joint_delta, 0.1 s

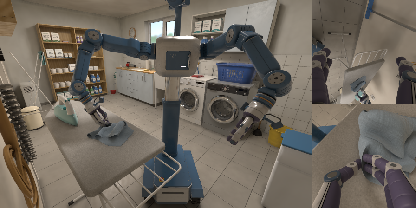R joints 128 64 88 -15 -49 -35, 433 -422 919, 2 55 -83, 100 -5 -1, 0, tips 0 -10 146, 12 6 146, -12 6 147. L joints 108 4 54 46 -52 110, 729 128 1011, 20 -57 -79, 75 -43 50, 126, tips 0 75 145, 12 -74 147, -12 -74 147. Torso joints 838. Camera 1152 -136 1296, -94 -1 -34, -1 100 0

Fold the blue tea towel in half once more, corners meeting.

R512518507481508522500t500507493i500499496m500499497
